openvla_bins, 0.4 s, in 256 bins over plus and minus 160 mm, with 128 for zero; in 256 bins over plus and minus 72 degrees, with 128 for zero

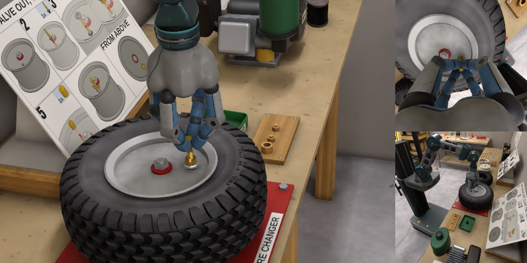R -15 8 1006, 7 84 54, 89 19 -41, 8, tips 0 -13 157, 13 0 158, 0 14 157, -14 0 157. Camera 734, -7 -84 -54

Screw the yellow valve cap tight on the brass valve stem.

128 130 129 133 187 166 0 128 131 127 124 128 125 128 124 125 132 128 125
